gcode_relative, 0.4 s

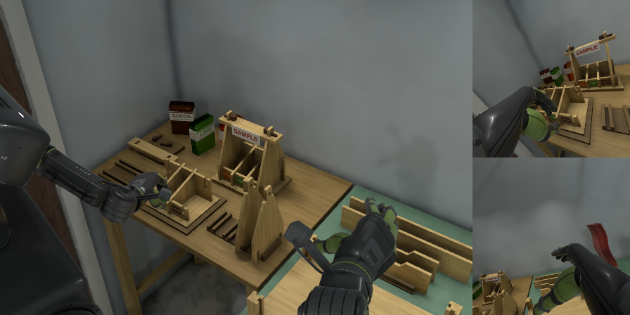R 474 -209 446, 36 76 -55, 92 -18 35, 96, tips 15 -12 123, 21 106 124, 4 106 125, -13 107 122, -28 104 102. L 447 364 127, 43 12 -89, -55 -75 -36, 20, tips 15 -29 125, 24 -64 126, 6 -64 125, -10 -40 66, -21 -39 60. Base. Camera 5 -589 1027, 47 65 -60, 79 -61 -4

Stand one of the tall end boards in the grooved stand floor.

T2 G91 G1 X-3.1 Y-27.7 Z5.9 A7.7 B0.4 C-14.0 S20.2
